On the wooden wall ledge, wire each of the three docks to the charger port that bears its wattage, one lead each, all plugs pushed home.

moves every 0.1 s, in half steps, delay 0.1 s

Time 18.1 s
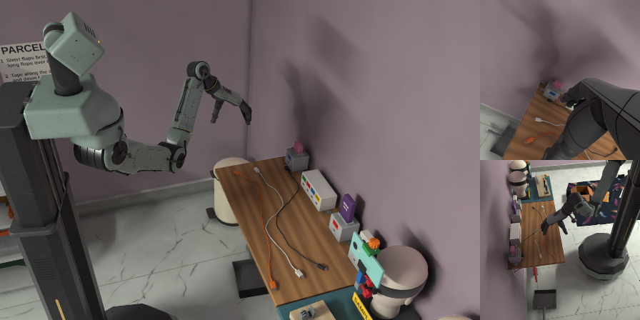C536 R501737640500600500599500515115t519487648i527625649m505626650r484626645e447737573

hold
Rm500498500
Ri497500500m500477498r500488501
Ri495500500m501448482r500451492
Ri493500499m502436455r502430465
Rm502454450r503441438
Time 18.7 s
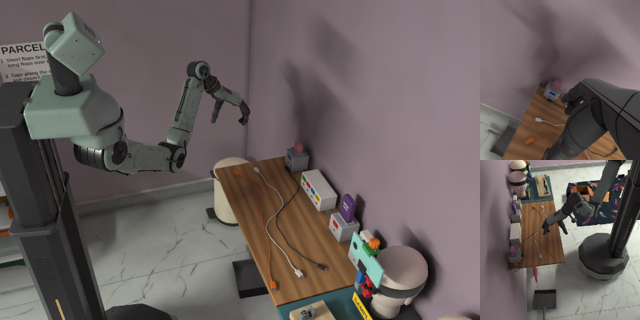C536 R501737640500600500599500515098t519487648i523624649m506585640r483591643e447737573

Rm502480465r504473445
Rm501496486
Rm500498492r500500491
Rm500500494
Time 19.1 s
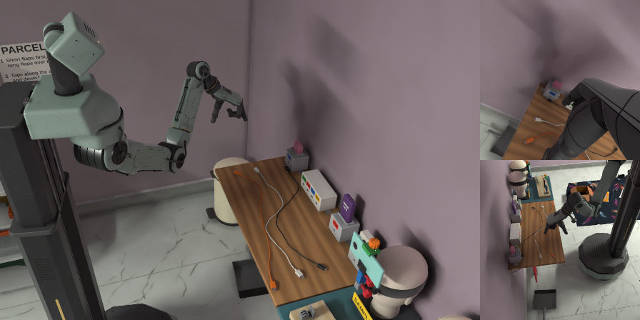C536 R501737640500600500599500515081t520487647i520621650m508553595r487549581e447737573

R500494500
R500482500e500482500
R500466500e500466500
R500454500e501456503
